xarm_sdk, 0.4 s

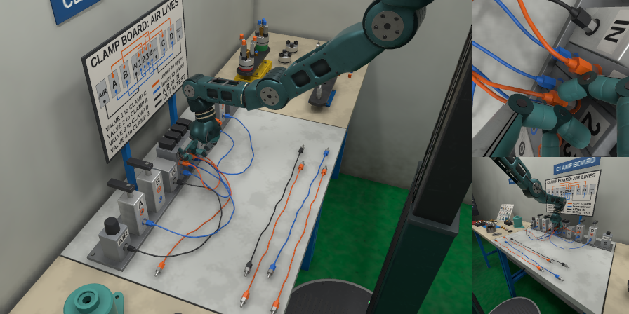R 576 -2 78, 29 22 -93, 96 1 30, 22, tips 0 27 104, 15 9 134, -12 7 136. Base. Camera 29 923 973, 31 -71 -64, -92 -40 0
arm.set_servo_cartesian([576.2, -1.5, 77.6, 162.4, -11.9, 94.3])
arm.set_gripper_position(129)
arm.move_thumb(0.0, 27.3, 103.9)
arm.move_index(15.0, 8.6, 134.5)
arm.move_middle(-12.2, 7.0, 136.0)
base.move(0.0, 0.0, 0.0)

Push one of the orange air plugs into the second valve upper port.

arm.set_servo_cartesian([562.7, 0.4, 75.3, 162.5, -11.6, 94.4])
arm.set_gripper_position(45)
arm.move_thumb(0.0, 27.1, 104.1)
arm.move_index(9.0, 5.7, 130.3)
arm.move_middle(-6.8, 3.8, 132.7)
base.move(0.2, 0.0, 0.0)
